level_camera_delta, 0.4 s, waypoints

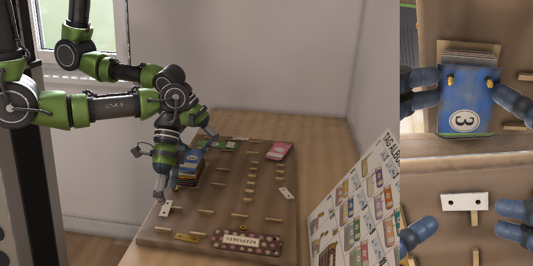R -80 514 868, -2 99 12, 17 -11 98, 50, tips 0 -34 131, 12 33 132, -12 33 133. L -10 510 1124, 2 100 -1, 98 -2 -21, 45, tips 0 31 130, 12 -31 131, -12 -31 131. Base. Camera 583, 0 37 93, 100 -1 0

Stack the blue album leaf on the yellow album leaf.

R500500500500500500499t500500500i500500500m500500500 L500513499500500500485t500484493i500512496m500512496 B500500500
